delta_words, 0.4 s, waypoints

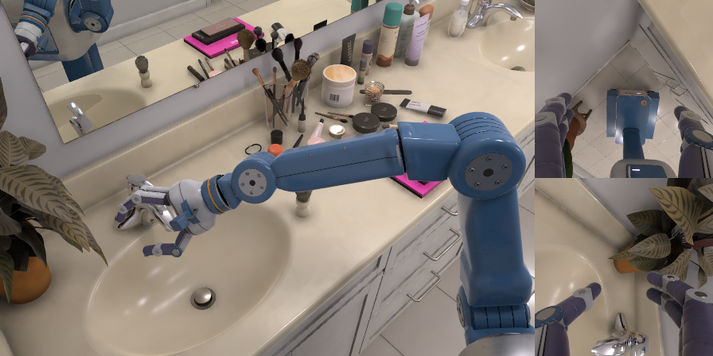R -226 603 475, -88 48 -7, -46 -78 42, 58, tips 0 -38 145, 12 37 146, -12 37 146. L -84 653 95, 0 100 0, 7 0 100, 126, tips 0 75 145, 12 -74 147, -12 -74 147. Camera 1617, -1 71 71, 100 1 0

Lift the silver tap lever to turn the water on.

R right 1 down 23 away 32 tipnear 31 cw 31 tipleft 14t500500500i500500500m500500500 L left 1 tipaway 0
